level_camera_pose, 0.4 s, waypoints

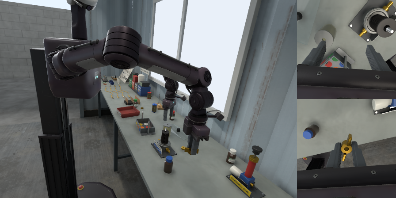R 200 382 537, 0 100 0, 23 0 -97, 20. L 161 440 958, 1 100 0, -54 1 -84, 80. Base. Camera 626, 2 32 95, 100 -7 0
R550596384500600500523500403020 L540610490501600500446501416080 B500500500

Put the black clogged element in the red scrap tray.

R550596384500600500523500403001 L535614468501600500446500416068
